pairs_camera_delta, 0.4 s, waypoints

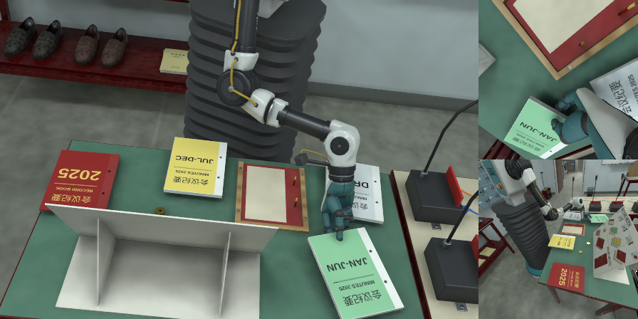R 236 184 1264, 14 90 -41, -17 43 89, 4, tips 18 41 121, 23 60 123, 9 60 123, -10 41 57, -22 41 51. Base. Camera 991, 11 -74 -66

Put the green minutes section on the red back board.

position x=+1 y=-5 z=-7 rotation rx=-8.7 ry=+0.4 rz=-1.6 grip=-4 thumb thumb_x=+1 thumb_y=+29 thumb_z=-16 index index_x=-2 index_y=-17 index_z=-6 middle middle_x=-4 middle_y=-16 middle_z=-9 ring ring_x=+0 ring_y=+3 ring_z=-2 little little_x=+0 little_y=+1 little_z=-1
